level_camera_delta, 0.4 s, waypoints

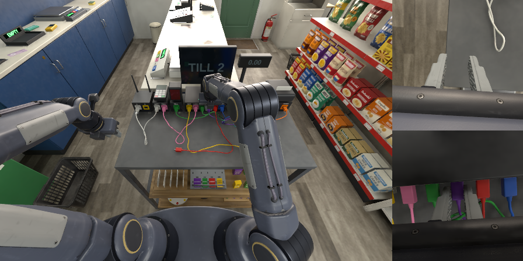R 70 580 613, 0 95 32, 100 0 0, 17. L -335 496 371, 0 94 34, 100 0 0, 31. Base. Head 0 52. Camera 1506, 0 78 62, 100 0 0

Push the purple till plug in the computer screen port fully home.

R499500501502500500515 L500500500500500500500 B500500500 E500499
